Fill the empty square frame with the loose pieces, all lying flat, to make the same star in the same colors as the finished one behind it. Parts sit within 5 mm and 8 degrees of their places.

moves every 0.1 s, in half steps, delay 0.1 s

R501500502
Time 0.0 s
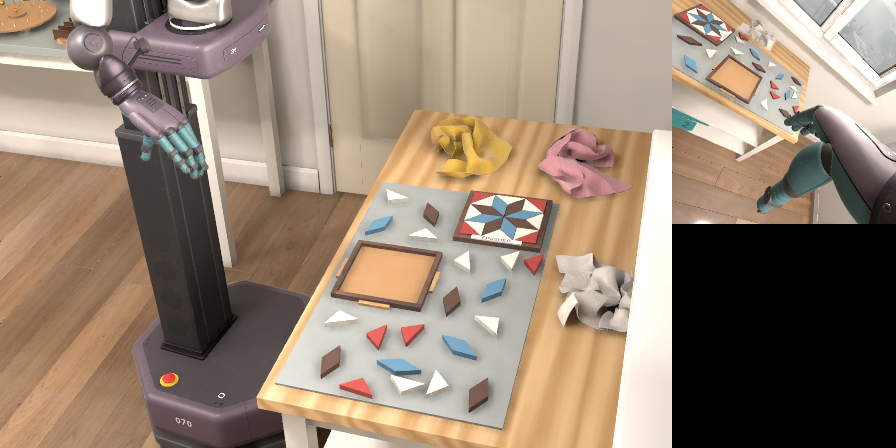C535 R414706598500600500591500458096t515488623i521606624m504606625r487607622l472604602e392585661

B501497501
B504488503
R500500500 B508476505
B512464507
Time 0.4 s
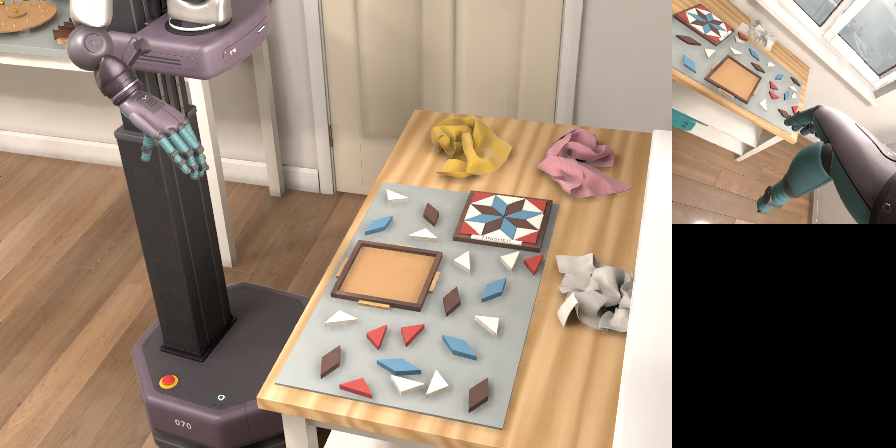C535 R414705595500600500591500459096t515488623i521606624m504606625r487607622l472604602e392585655

B515454509
B517447511
B519442513
B520439513
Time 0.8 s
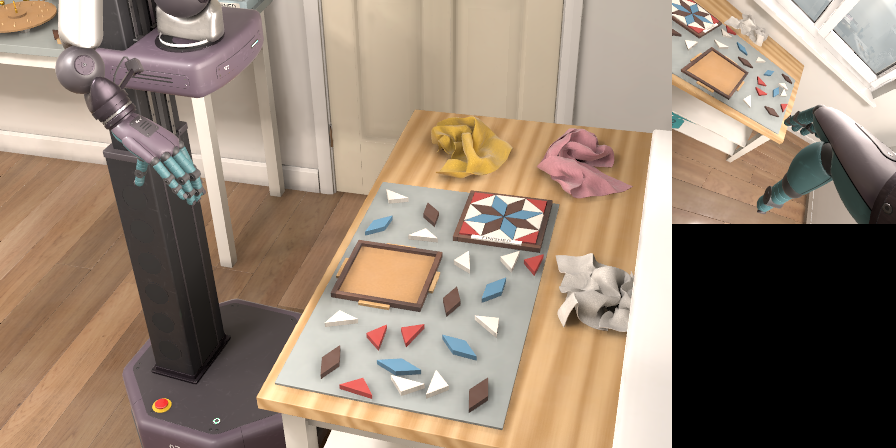C535 R415706571500600500592500462096t515488623i521606624m504606625r487607622l472604602e391585632

B520438513
B520440513
B519444512
B516451510
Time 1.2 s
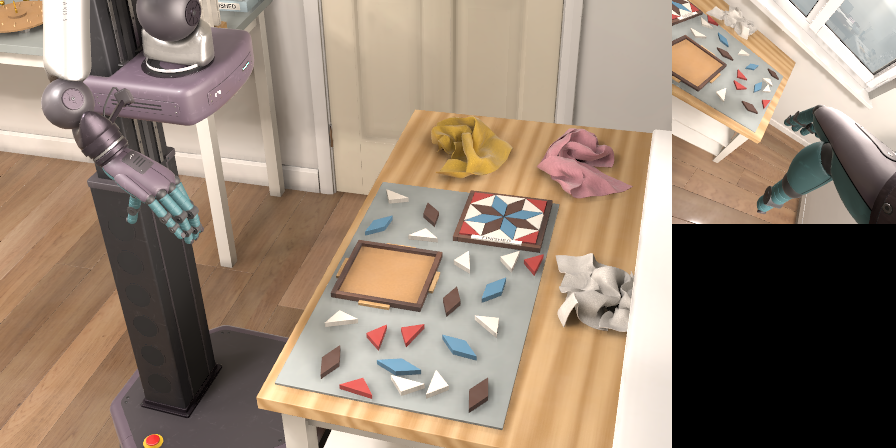C535 R417706544500600500594500465096t515488623i521606624m504606625r487607622l472604602e391585605

B513459509
B510469507
B506481504
B502492502
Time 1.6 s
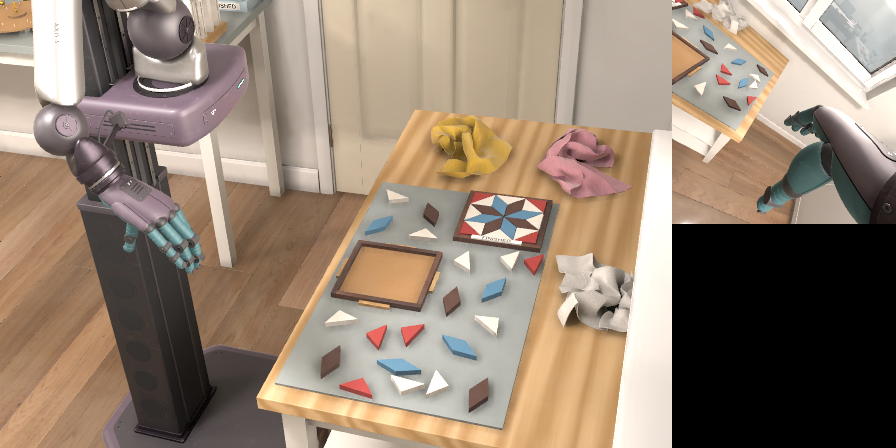C535 R419706530500600500594500467096t515488623i521606624m504606625r487607622l472604602e392585590

hold
hold
hold
hold
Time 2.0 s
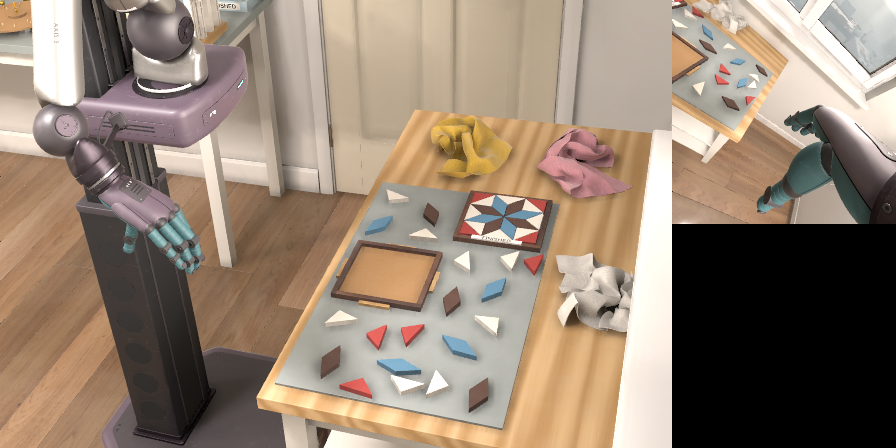C535 R419706530500600500594500467096t515488623i521606624m504606625r487607622l472604602e391585590

hold
hold
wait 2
R501506502e500506500
R501516502e500518500
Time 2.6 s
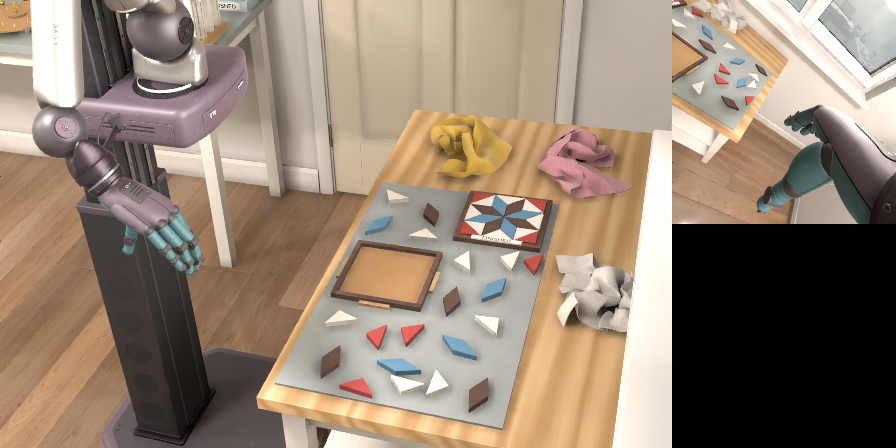C535 R419706530500600500594500467096t515488623i521606624m504606625r487607622l472604602e391585590

R501532502e500532500
R500544503e500544500
R498558501e498554494
R498562501e497558492
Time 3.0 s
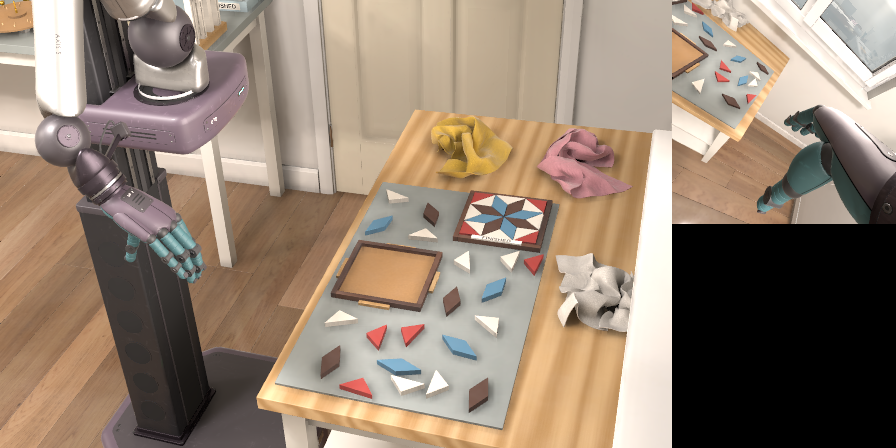C535 R419712530500600500594500467096t515488623i521606624m504606625r487607622l472604602e391592589

R501558502e497556495
R501552502e499552498
R501548502e501550502
R501550502e501552502
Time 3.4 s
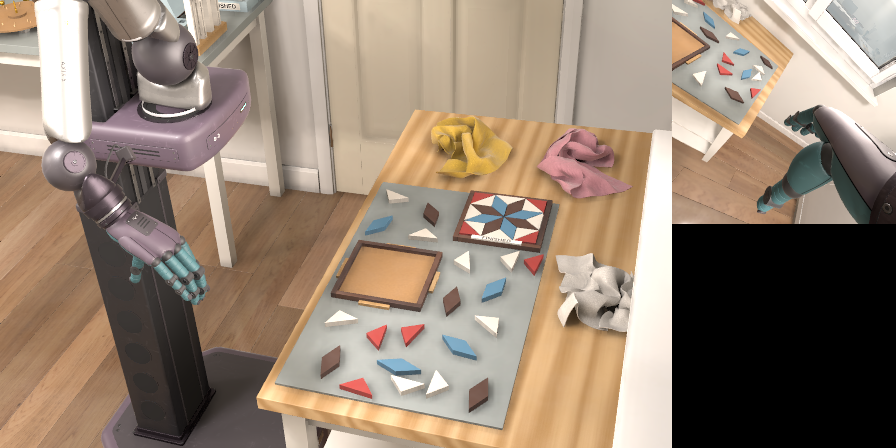C535 R419721530500600500594500467096t515488623i521606624m504606625r487607622l472604602e391599588

R501554502e500554500
R501552502e501552502
R500550503e501552502
R500552503e500552500
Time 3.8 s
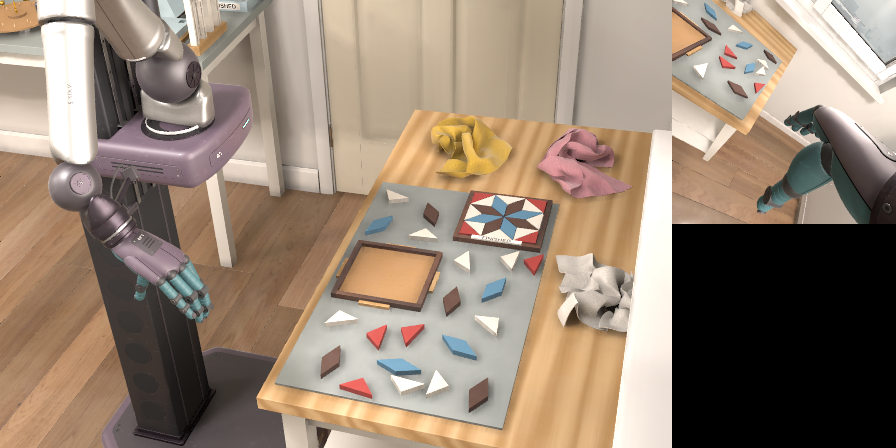C535 R419731530500600500594500467096t515488623i521606624m504606625r487607622l472604602e391610588

R500550503e500552500
R500552500e500552500
R500550500e500552500
R500550500e500552500
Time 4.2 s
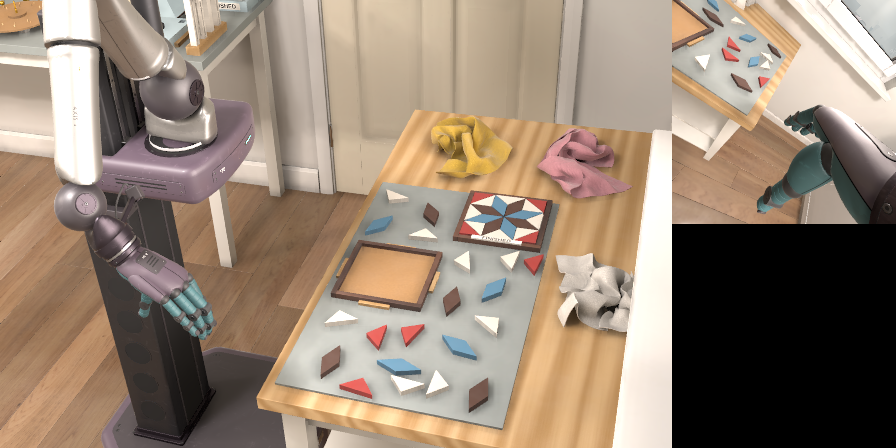C535 R419740530500600500594500467096t515488623i521606624m504606625r487607622l472604602e391619588

R501546502e500550503
R501538502e503546508
R500526503e504534509
hold
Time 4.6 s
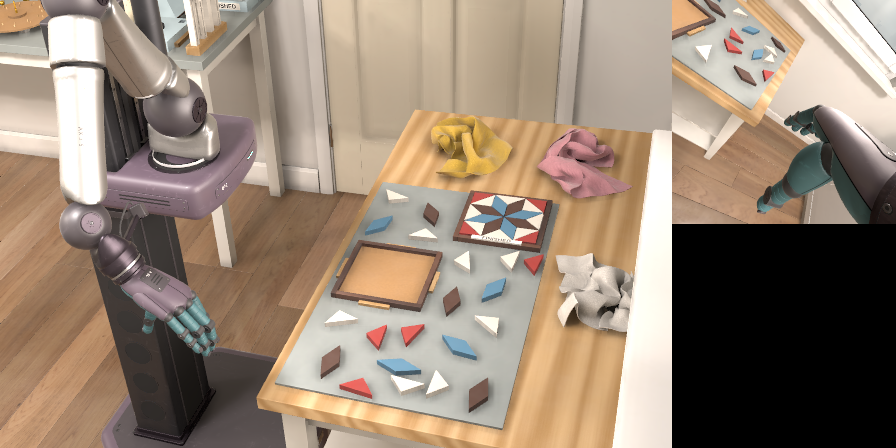C535 R419748530500600500594500467096t515488623i521606624m504606625r487607622l472604602e391627589

hold
hold
hold
hold
Ri498500500m500487500r500495501
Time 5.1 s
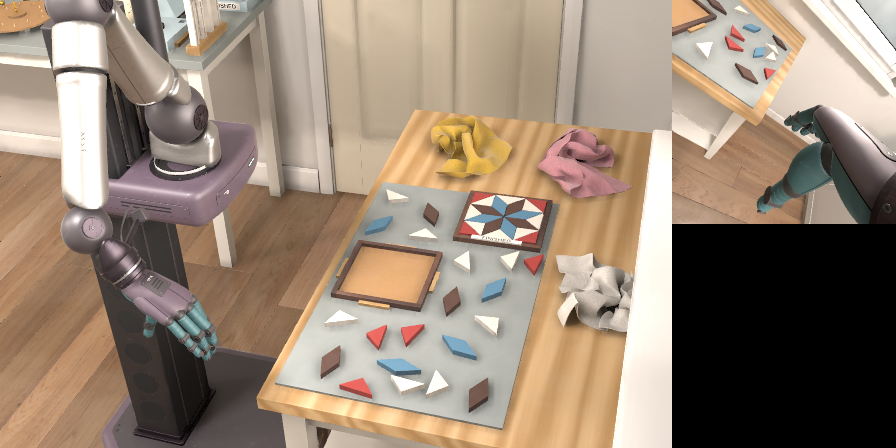C535 R419749530500600500594500467096t515488623i521606624m504606625r487607622l472604602e391628590

Ri496500500m500461491r500472499l501485506
Ri495500500m501444468r501440477l505454502
Rm502454454r502442452l507437477
Ri498500500m502478461r505468448l506454454
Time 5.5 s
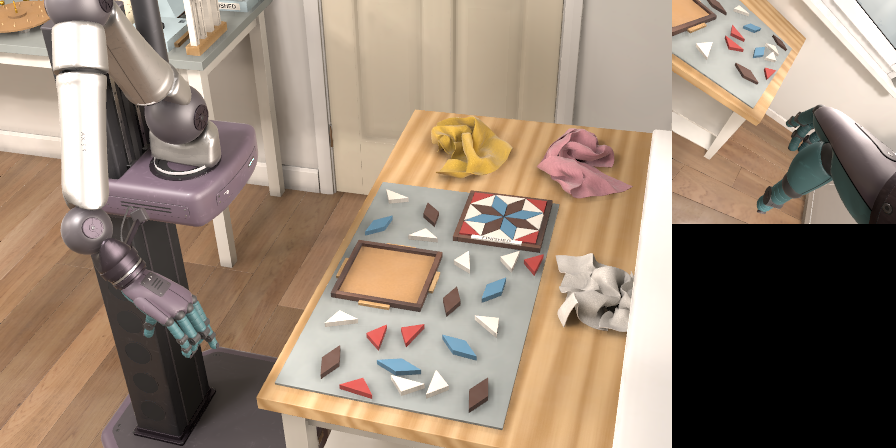C535 R419749530500600500594500467074t515488623i516604624m505549595r488547599l474556603e391628590

Rr502494469l504483458
Rm500499493r500500489l501499481
Rm500500498l500501494
R510500503500502500500t500509501i500491501r500500498l501500497
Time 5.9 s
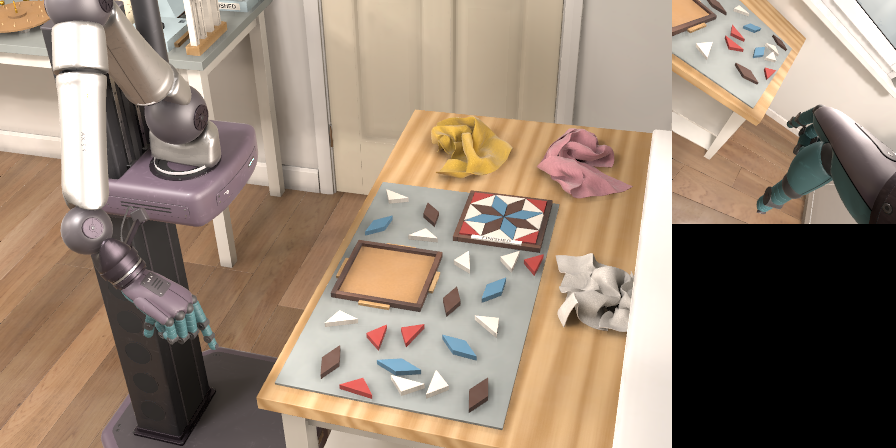C535 R419749530500600500594500467072t515488623i515605624m506543575r490540567l478538562e391628590

R532502507500508500500t500512501i500489501r500500499
R561508513500514500500t500513501i500487500
R589516518500520500500t500510497i500487490
R607524523500524500500t500511490i500486484e519500492
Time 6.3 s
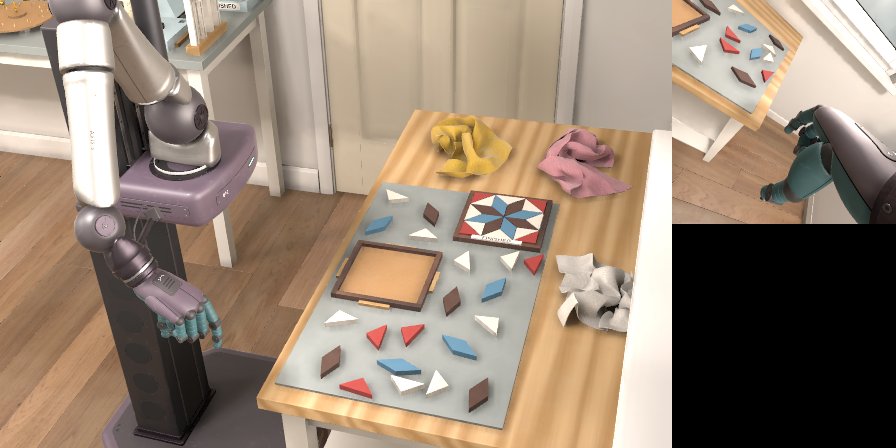C535 R427750531500600500592500461048t515503624i515588623m506544574r490540566l479539560e394627590

R615530524498526501500t501513483i501489485
R605532524498524501500i501490492
R581528521500520500500t500510491i500496497
R556520514500514500500t499504497i500496499
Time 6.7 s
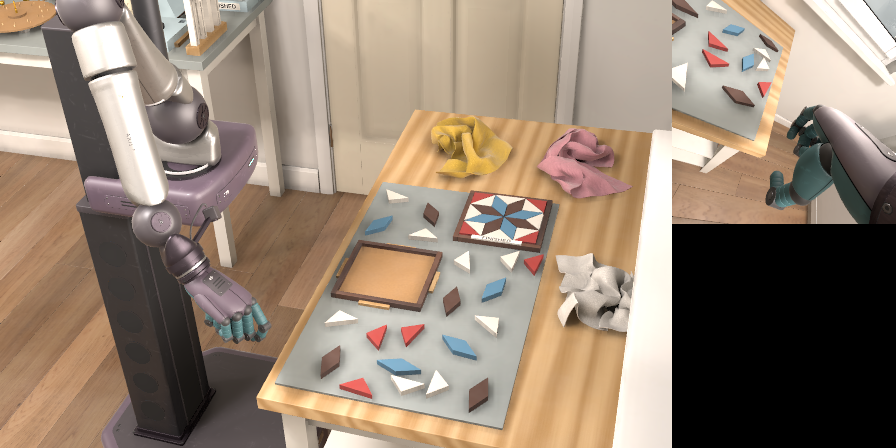C535 R445755535500600500586500448027t516517607i516574608m506544575r490540566l479539560e396629586

R543514509499512498500t500503499
R539514510500510500500i500497499
R535516515503508500500i500499500e429548469
R544520513500510500500t500502500i500498500m500500499e408576452
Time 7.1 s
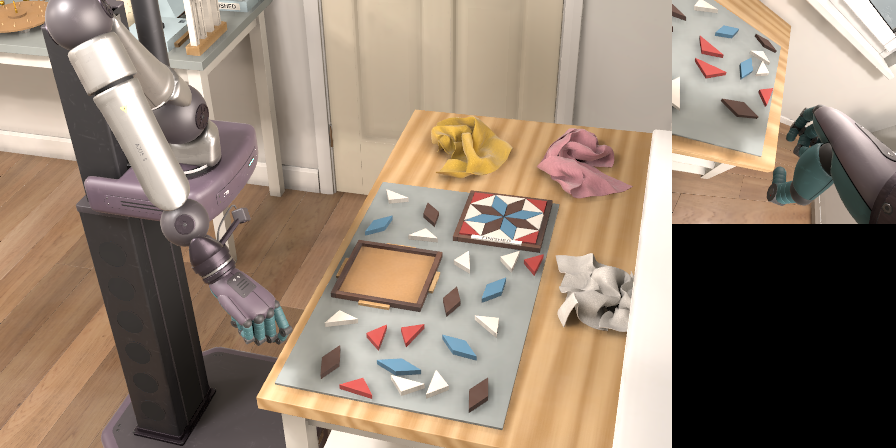C535 R452758537499600501582501443023t516520606i517572607m506544574r490540566l479539560e390634582

R568528513499516498500t500501500i500501501m500500499e402614427
R593534510496524498500t500502500i500498500e437632407
R608540514496528498500t501501500i500501500m500500501e487634399
R603544518497526500500
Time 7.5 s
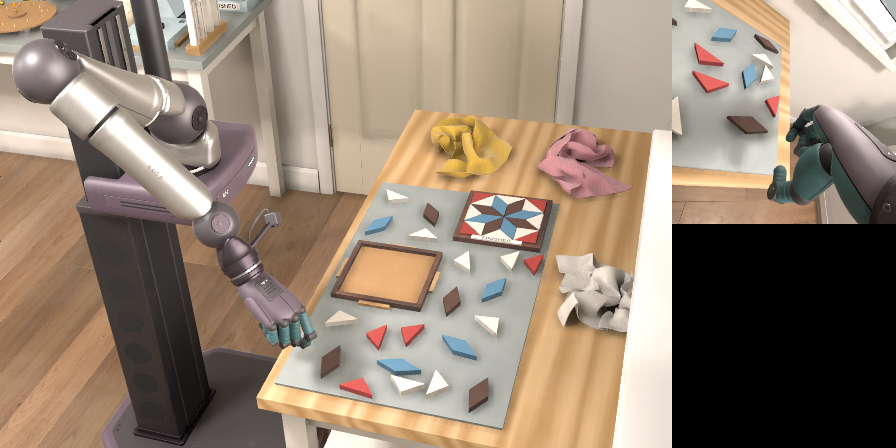C535 R466764540500600501575501434021t516522606i517571608m506544574r490540566l479539560e379653568

R586544518497522500500
R559536515498516501500
R531520510500510500500
hold
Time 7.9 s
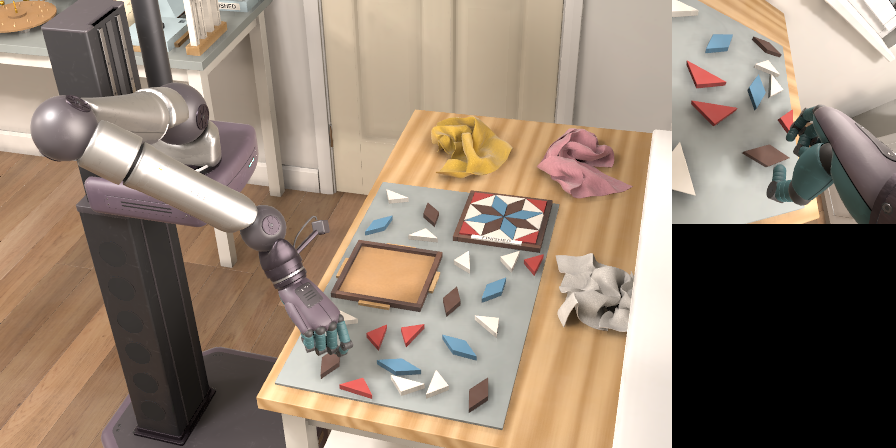C535 R478771542500600500568501426021t517522606i517572608m506544575r490540566l479539560e386666557

hold
hold
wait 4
R500514503
R498530501
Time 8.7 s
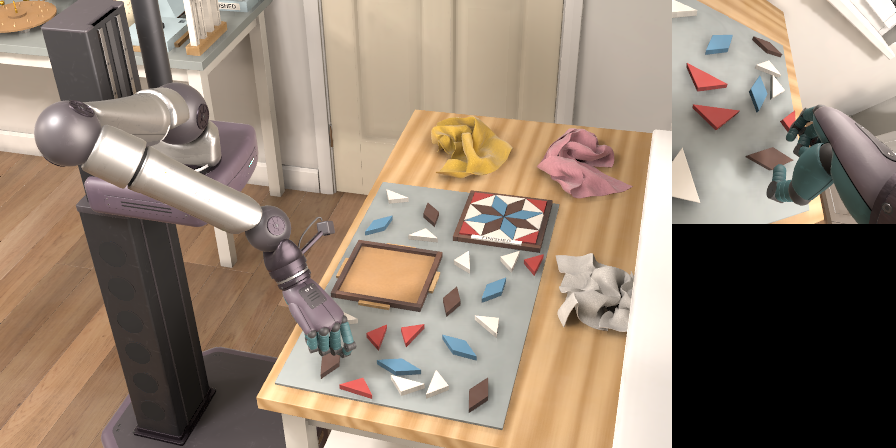C535 R478771542500600500567500426021t517522606i517572608m506544575r490540566l479539560e386667557

R498540501
R498538501
R500530503
R500522503
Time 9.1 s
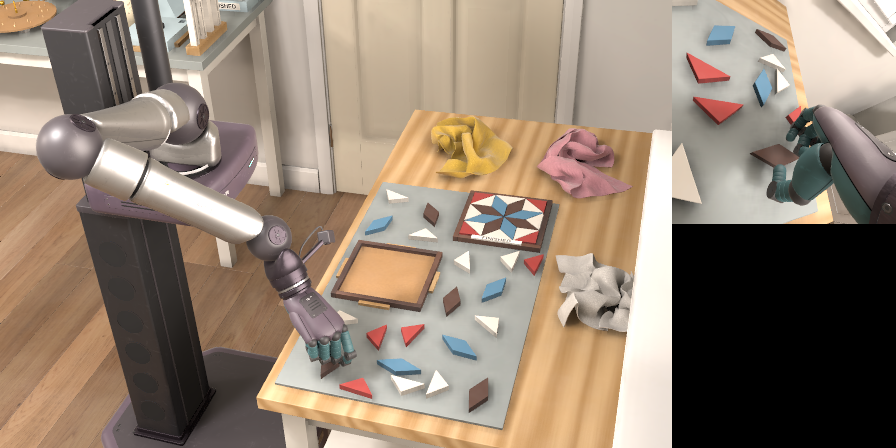C535 R478777542500600500567500426021t517522606i517572608m506544575r490540566l479539560e386674554

R500514503
hold
hold
Rt500505500i500495500
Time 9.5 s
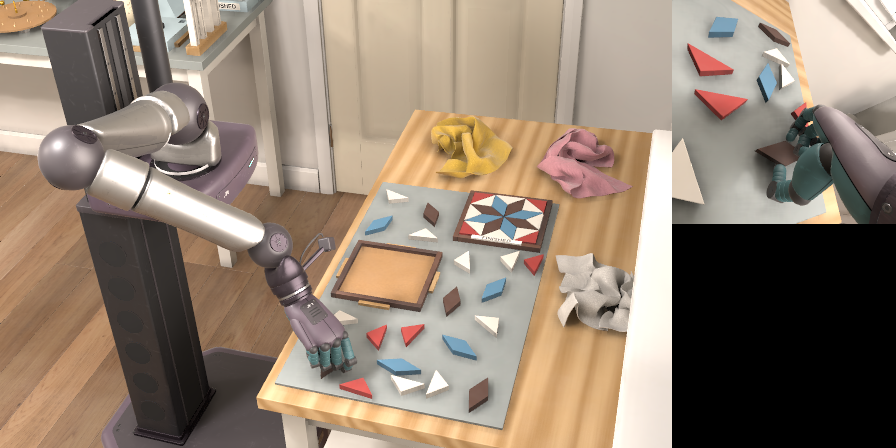C535 R478779542500600500567500426021t517522606i517572608m506544575r490540566l479539560e386676554

hold
Ri501495500
Rt500501500
Rt500499499m500500499r500500499l500501499
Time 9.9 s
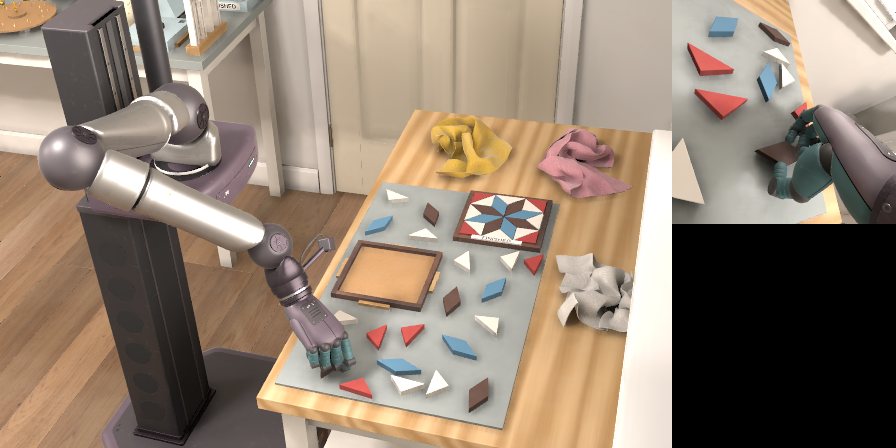C535 R478779542500600500567500426015t517526607i517568608m506544575r490540566l479539560e386676554

Rt500500499i500497499m500500497r500500497l500500498
Rt500502499i500496499l500500497
Rt500504499m500500497r500500497
Rm500500497r500500497l501500497
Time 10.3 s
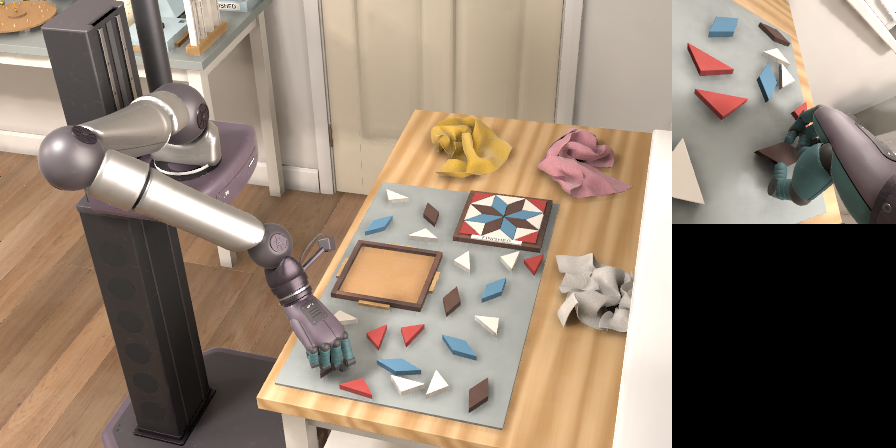C535 R478779542500600500567500426015t517525606i517567608m506544572r490540563l479539557e386676554

Rm500500497r500500497
Rm500500497r500501498l500501498
Rm500500497
hold
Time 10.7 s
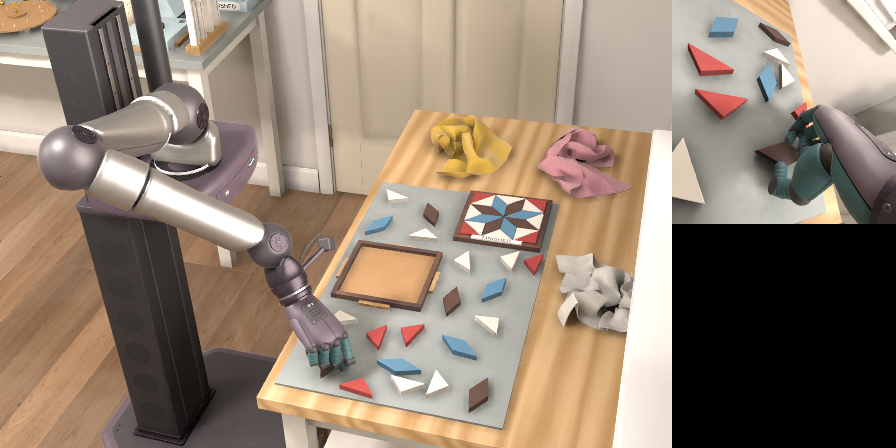C535 R478779542500600500567500426015t517526606i517567608m506544568r491540560l479539554e386676554

R500496500t500502499r499501499l500501499
R500490500
R501480502
R500472503
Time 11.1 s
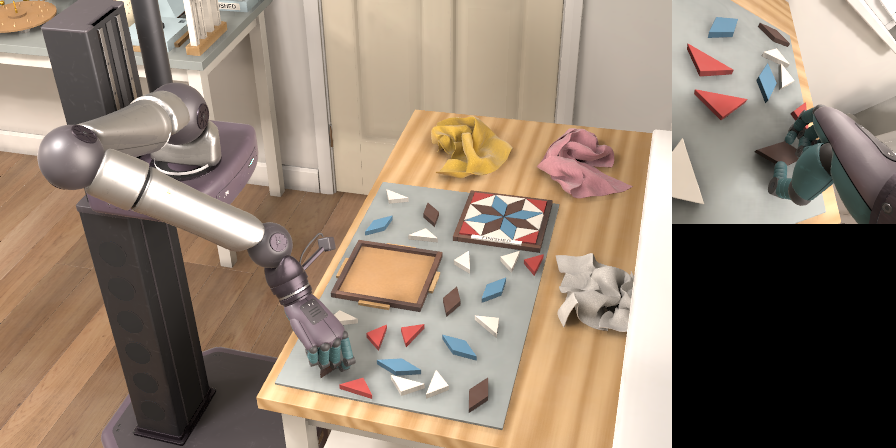C535 R478779542500600500567500426015t517526606i517567608m506544567r490541559l478541554e386674554

R502468510499496498500
R507470524499486498500
R512474545500474500500
R518478563498464501500
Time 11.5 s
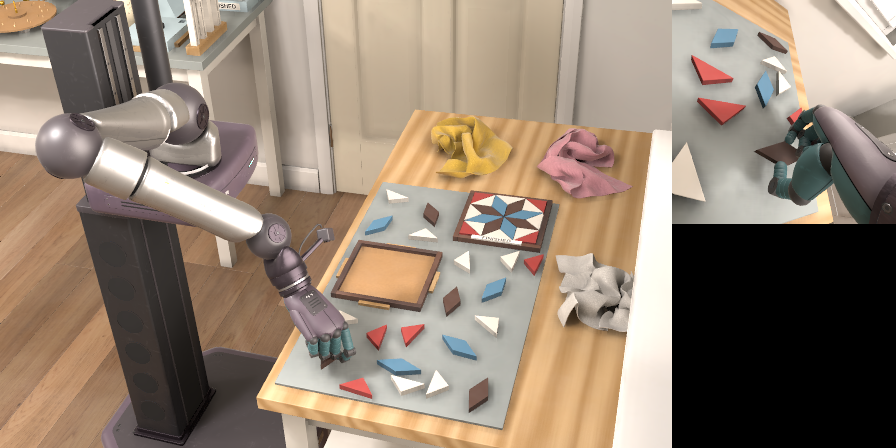C535 R478774544500600500570500429015t517526606i517567608m506544567r490541559l478541554e386669556

R524480579500456500500
R527482584500454500500
R527486586500452500500
R527488586500452500500
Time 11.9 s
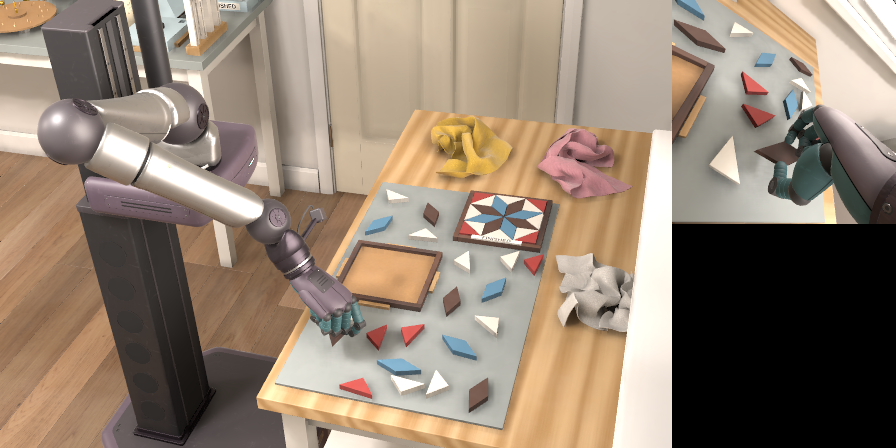C535 R482770557500600500586500449015t517526606i517567608m506544567r490541559l478541553e389664557

R525492588500452500500
R526494589500452500500
R527496586502452499500
R527498586502452499500
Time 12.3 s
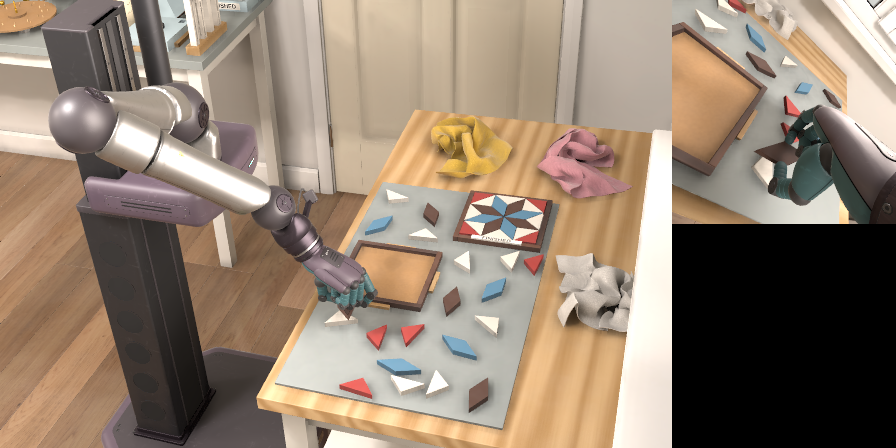C535 R487769572500600499597500475015t517526606i517567608m506544567r490541559l478541553e395661558

R527500586500454500500
R527502586500454500500e568478503
R527504586500454500500
R525506588500452500500
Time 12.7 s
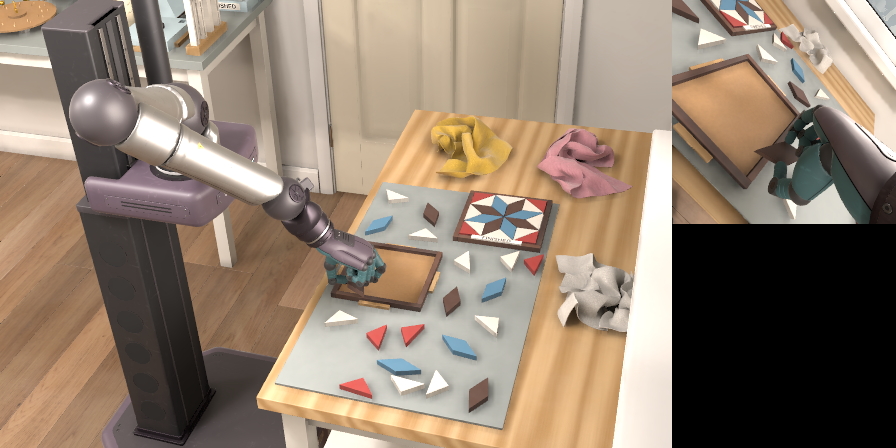C535 R491769586500600499600500502015t517526606i517567608m506544567r490541559l478541553e406657558

R525510588502452499500
R526514585500452500500
R524516576500458500500
R519518562500464500500
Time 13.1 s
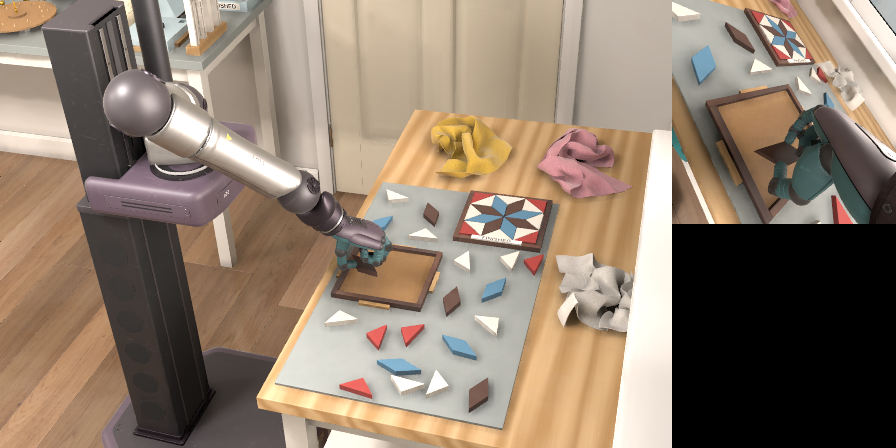C535 R496771601500600499595500530015t517526606i517567608m506544567r490541559l478541553e420656559

R511514544500476500500
hold
hold
hold
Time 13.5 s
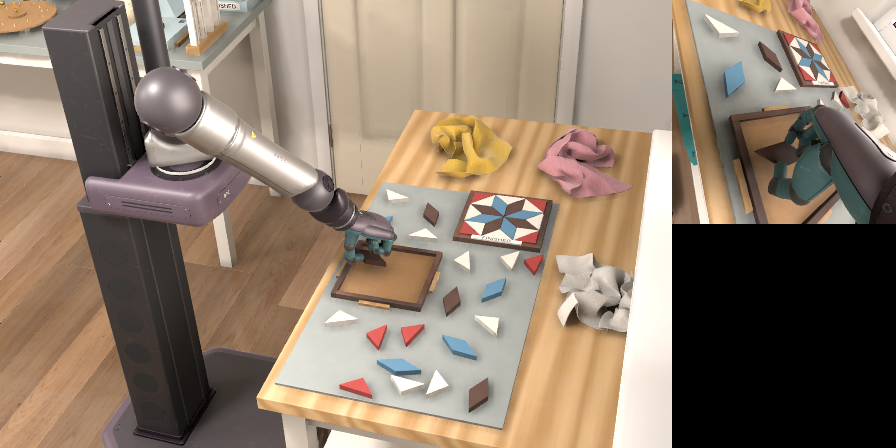C535 R498774608500600499590500543015t517526606i517567608m506544567r490541559l478541553e426657559

hold
R500508500504500502500
R500516500507500503500
R500520500
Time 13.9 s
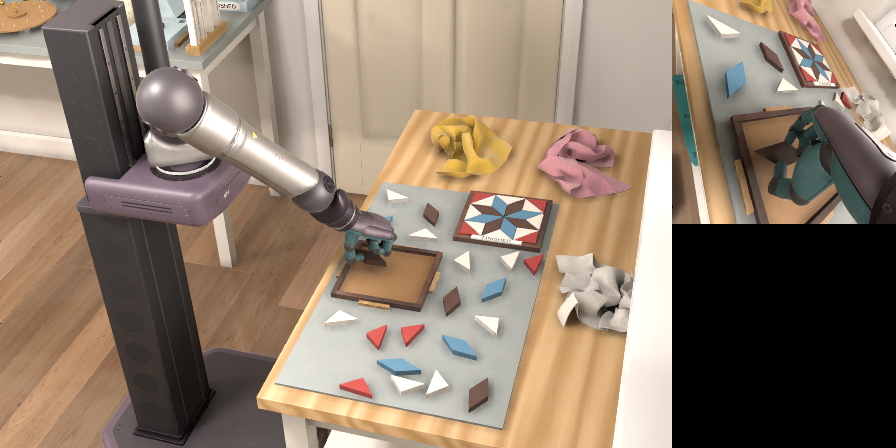C535 R498775608499600501590500543015t517526606i517567608m506544567r490541559l478541553e427657559

R497518500503502500500
R497514500
R497510500t500501500
Ri500499500
